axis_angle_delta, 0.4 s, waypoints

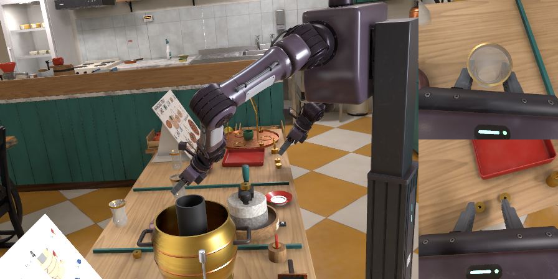R 362 -182 74, 59 18 -79, 29 -96 0, 44. L 532 292 68, 68 19 -71, 27 -96 0, 43. Base. Camera -385 1242 651, 59 -75 -30, -80 -59 -10

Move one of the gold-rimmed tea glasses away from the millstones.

right position: 0.0 0.0 0.0
left position: 0.0 -0.1 -2.2; rotation: -0.23 0.34 -0.91 0.1; gripper: 4.0
base: 0.0 0.0 0.0
